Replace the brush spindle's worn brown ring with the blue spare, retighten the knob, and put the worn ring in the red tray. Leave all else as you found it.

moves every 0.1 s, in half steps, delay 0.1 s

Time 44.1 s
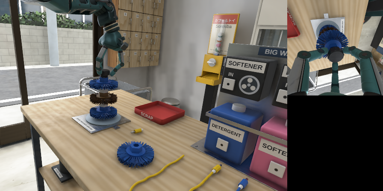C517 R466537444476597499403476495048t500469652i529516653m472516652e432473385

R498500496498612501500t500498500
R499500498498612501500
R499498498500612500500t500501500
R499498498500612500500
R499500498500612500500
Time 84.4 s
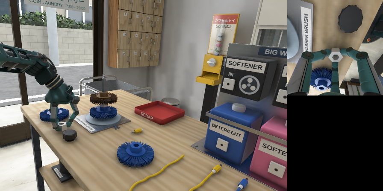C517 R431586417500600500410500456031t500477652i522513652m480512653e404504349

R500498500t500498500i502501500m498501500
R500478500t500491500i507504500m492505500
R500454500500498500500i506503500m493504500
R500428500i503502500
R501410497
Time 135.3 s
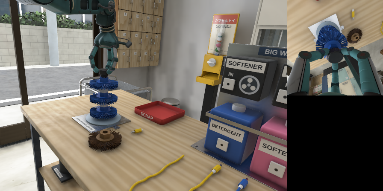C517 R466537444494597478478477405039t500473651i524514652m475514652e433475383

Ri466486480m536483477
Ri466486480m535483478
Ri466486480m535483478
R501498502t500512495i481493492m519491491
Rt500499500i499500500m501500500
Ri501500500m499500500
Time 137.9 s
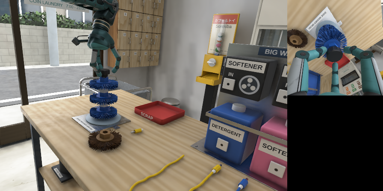C517 R466536444507597522531476592054t500465653i530518652m469518652e436463390

R502500499500394500500
R503500501500394500500
R501500502499394498500
R501500502499392498500
R499500503500392500500
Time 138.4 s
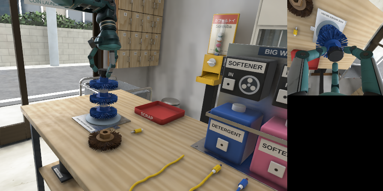C517 R466536444485597518439476576054t500465653i530518652m469518652e433467388

R499500503500392500500
R501502502500394500500
R501500502502402499500
R501500502502416499500
R501500502500442500500
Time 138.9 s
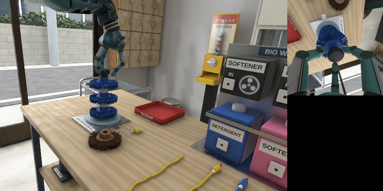C517 R466536444477597498403476491054t500465653i530518652m469518652e432473385

R500500500500474500500
hold
hold
hold
R500500500500502500500t500505500i496498500m504498500
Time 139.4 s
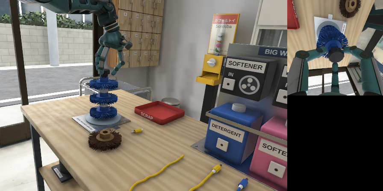C517 R466536444478597492409477465054t500465653i530518652m469518652e432474384

hold
R500500500500502500500t500505500i496497500m504498500
Rt500505500i496497500m504498500
Rt500505500i500500499m504498500
R500500500500506500500t500505500m499500500
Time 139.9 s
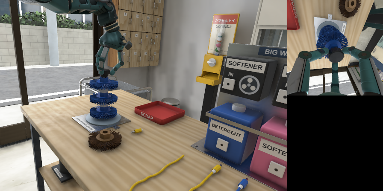C517 R466536444478597492409477467044t500471653i527516653m473516652e432474384

R500500500500528500500t500506498i492495497m507496498
R499500498500556500500t500515493i478487491m520489491
R496500496500582500500t500524488i467481482m530483483
R496498496500598500500t500525487i465480480m531482481
R495498498498604501500
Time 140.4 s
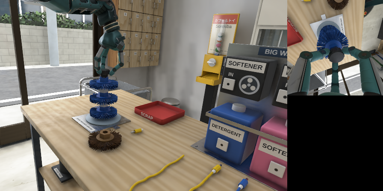C517 R466537444477597504404477513039t500475652i526515652m476514652e432473385

R495498498499606503500
R493498499501608502500m530483482
R492498502500608500500m530483482
R493498504500606500500
R494498505501606502500
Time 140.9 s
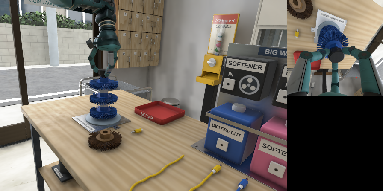C517 R466537443491597521459477588039t500475651i527515652m476514652e433468388

R495498507501608502500i465480479m531484481
R496498509501608502500m531484482
R496498511503608501500m531484482
R497498513503608501500i466481480m531484482
R500498513502608499500i466481480m531484482
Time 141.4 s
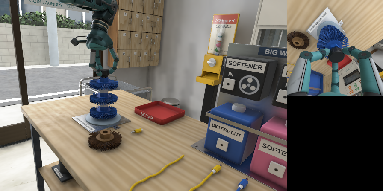C517 R465537442513597519553477582039t500475651i526515652m476514652e436464390

R502498513502608499500i465481479m531485481
R505498513504608500500m531485481
R506498512504608500500m531485481
R508498512504606498500m531485481
R510498511502608499500m532485481
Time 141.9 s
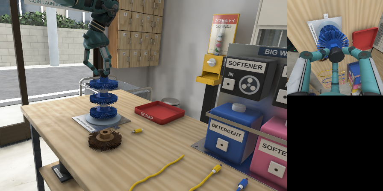C517 R464537443523597499597477499039t500475651i526515652m476514652e436467388

R509498509502608499500m532485481
R511498508504610498500m532485481
R512498505503610496500m532485481
R513498503501608497500m532485481
R512498501501608497500m532486481
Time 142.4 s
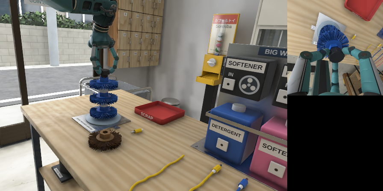C517 R464537444512597479551476417039t500475651i526515652m476514652e434472384

R511498499501606497500m532486481
R510498497501592497500m532486481
R509498495501574497500m532486481
R507498496501542497500i465481479m532486481
Ri465481479m532486481
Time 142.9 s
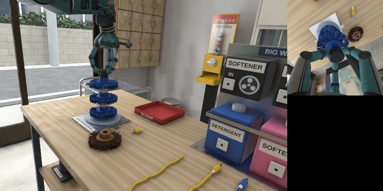C517 R465537445493597478474477406039t500475651i526515652m476514652e433475383

R504498496500502500500i465481479m533486481
Ri465481479m533487481
Ri465481480m532487482
Rt500518492i473485486m525489487
Rt500506498i490495497m509496497
R503498496499498498500t500499500i500500501m499500500
Rt500499500i501501500
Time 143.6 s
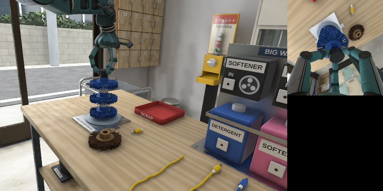C517 R465537445493597478471477407040t500475652i527515652m475514652e432475383

R503498496500494500500t500499500i501501500m499501500
R503500496500468500500t500499499i502501499m499501499
R501500497499438498500t500495500i504502500m496502500
R499498498500412500500t500493500i503502500m496502500
R497498499500394500500t500492500i501501500
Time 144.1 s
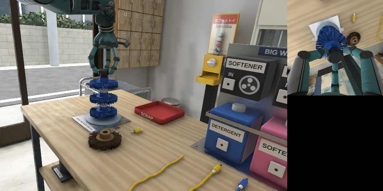C517 R466537444501597476502476403049t500469652i530517652m472516652e433475383

R497500499500384500500t500496500
R497500499500384500500t500499500
R499500498500384500500
R499500498500384500500
R501500497498384501500
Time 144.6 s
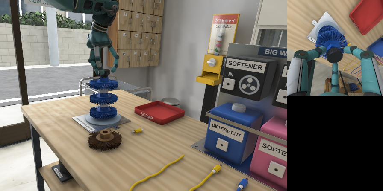C517 R465537444522597490587476456055t500464652i531518652m469518652e435471385

R501498497498384501500
R501498497500384500500
R501500497500386500500
R501500497498384501500
R501500497498384501500
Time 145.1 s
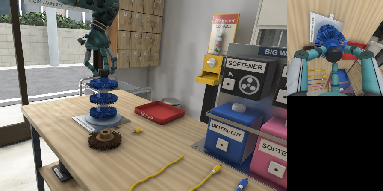C517 R466537444520597514579476556055t500464652i531518652m469518652e436465389

R502498499500384500500
R502500499500384500500
R500500500500384500500
R501500502500384500500
R503500501499384498500
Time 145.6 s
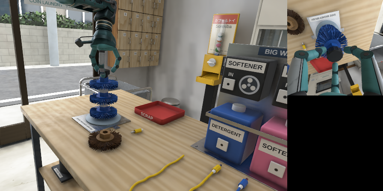C517 R466537444496597524486476596055t500464652i531518652m469518652e435465390

R503500501499384498500
R501500502500384500500
R499500503500384500500
R500500504500386500500
R501500502499388498500
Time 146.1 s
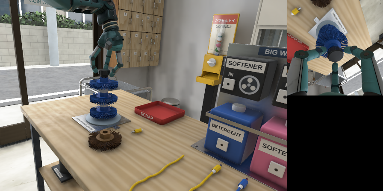C517 R466537444477597508408476532055t500464652i531518652m469518652e432470387

R501500502501402497500
R501502502500422500500
R501500502500454500500
hold
hold
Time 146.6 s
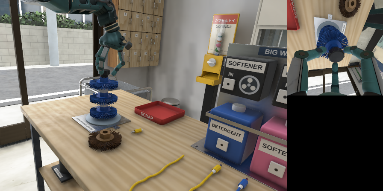C517 R466537444478597492409477466055t500464652i531518652m469518652e432473385

hold
R499500498
Rt500502500i498499500m502499500
Rt500504500i496498500m504498500
hold
Rt500504500i496498500m503498500
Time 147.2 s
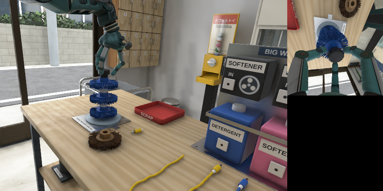C517 R466537444478597492409477466052t500466652i529517652m471517652e432474384

R500500500500502500500t500504500i496498500m503498500
Ri499499500m503498500
R500500500500506500500t500503501i501500500m500500501
R500500500500530500500t500504501
R499500498500560500500t500501500
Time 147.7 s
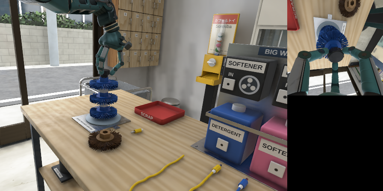C517 R466537444478597492408477468044t500471652i527516653m473515653e432474384

R498500496501588502500t500508497i486492495m513492495
R496500496501606502500t500518491i473485487m525485487
R496500496500614500500t500526487i465480480m532481480
R495500498498616501500
R495498498498616501500
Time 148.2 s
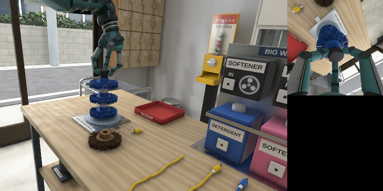C517 R466537444478597510410476536040t500473652i527515652m476514652e432471386

R494498501500616500500m530483482
R492498502501616502500
R493498504501616502500
R495498507501616502500
R495498507501616502500
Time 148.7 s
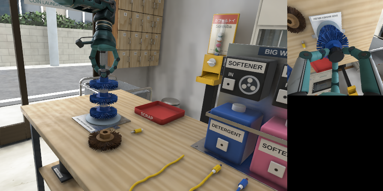C517 R466537443501597523502477597039t500474651i527515652m477513652e435465389

R496498509503616501500
R496498511503616501500
R499498512503616501500
R502498513504616500500
R504498512504616498500
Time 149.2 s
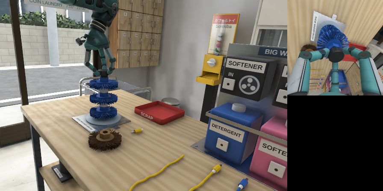C517 R465537443521597509587477544039t500474651i526515652m477514652e436465389

R505498511504618498500
R507498510504618500500i466480480m530484482
R509498509504618500500m531484482
R511498508502616499500m531484482
R510498506501616497500m531484482
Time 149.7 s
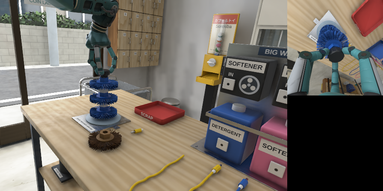C517 R464537443518597485579477443039t500474651i526515652m476514652e435471385

R511498504501616497500m531484482
R510498502503614496500m531484481
R509498500503600496500m531484481
R508498498501580497500m531484482
R506498499499546498500m531484482
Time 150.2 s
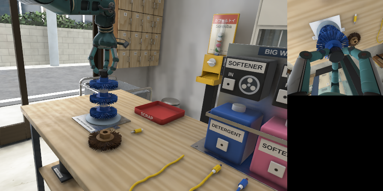C517 R465537444497597477491477403039t500474651i526515652m476514652e433475383

Rm531485482
Rm531485481
R505498497502500499500i466480479m531485481
Rm531485482
Rm531485482
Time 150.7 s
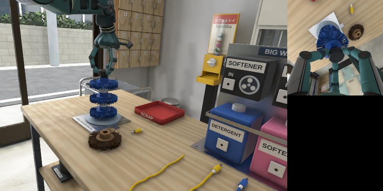C517 R465537444493597478471477407039t500474651i526515652m476514652e432475383

Rt500518492i474485486m524488488
R504498498499498498500t500506498i490494497m509496497
Rt500499500i500500501m499500500
Rt500499500i501500500
R504500498500492500500t500499500i501501500m499501500
R502500499500468500500t500499499i502501499m499501499
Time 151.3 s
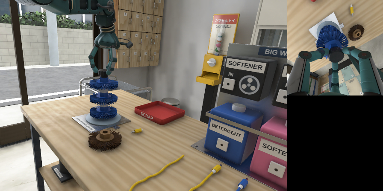C517 R465537444493597478472477407043t500472652i528516653m474515652e432475383

R502500499500438500500t500495500i504502500m496502500
R499500498500412500500t500494500i503501500m496502500
R497500499500394500500t500495501i501501500m496502500
R496500500500386500500m498501500
R497498499500384500500
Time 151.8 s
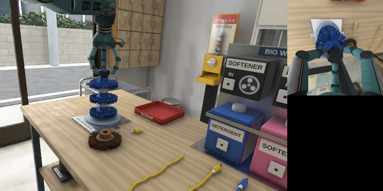C517 R466537444508597478532476408053t500466652i531518653m470517652e434474383

R499498498500384500500
R498500496501384502500
R500500496501384502500
R501500497500384500500
R501500497500384500500
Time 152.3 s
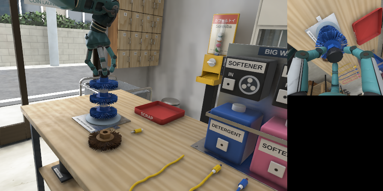C517 R465537444523597497596477487054t500465652i531518652m469518652e436469386

R501498497500384500500
R502498499500384500500
R501500497499384498500
R502500499499386498500
R500500500498384501500
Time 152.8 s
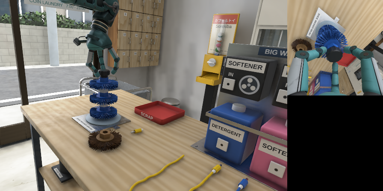C517 R466537443514597520556476579054t500465652i531518652m469518652e436464389

R503498501498384501500
R503500501500384500500
R501500502500384500500
R501500502500384500500
R501500502499384498500
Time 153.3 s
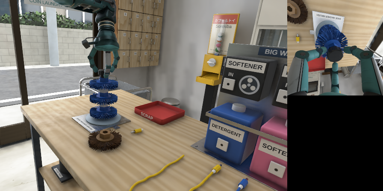C517 R466537444489597521456476587054t500465652i531518652m469518652e434466389

R501500502501386497500
R499500503500386500500
R501502502500386500500
R501500502502400499500
R500500500500422500500
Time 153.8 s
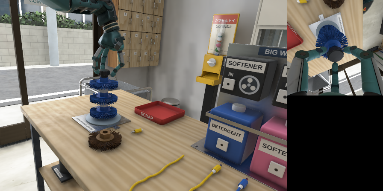C517 R466537444476597503404476512054t500465652i531518652m469518652e432472386

R501500502500456500500
R500500500
hold
hold
Rt500502500i498499500m502499500
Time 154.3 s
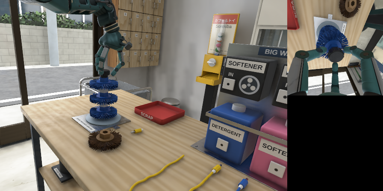C517 R466537444478597492409477466054t500465652i531518652m469518652e432474384

Rt500505500i496498500m504498500
R500500500500502500500
Rt500504500i496498500m504498500
Rt500504500i496498500m504498500
R500500500500506500500t500504500i499500500m504498500
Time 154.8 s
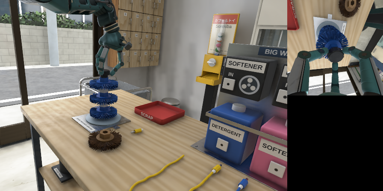C517 R466537444478597492409477467045t500470652i527516653m473515652e432474384

R499500498500530500500t500502500m499500500
R499500498500560500500t500509497i487492495m512493496
R498502496500588500500t500519492i474485487m524486488
R498500496500606500500t500527486i466480479m532481480
R498500496500614500500t500526487i467481480
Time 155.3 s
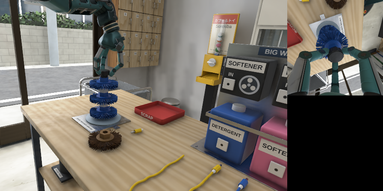C517 R466537444477597504404477516040t500473652i525515652m476514652e432473385

R496500497500616500500
R496498500501616502500m530483481
R496498500501616502500
R495498503501616502500
R496498504501616502500
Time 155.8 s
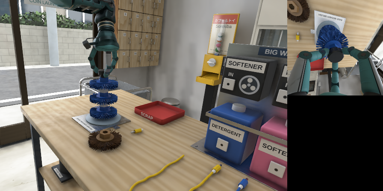C517 R466537443494597523470477593039t500473651i525515652m476514652e433467388

R496498504501616502500
R496498506501616502500
R497498508503616501500
R498500510503616501500
R500498509503616501500
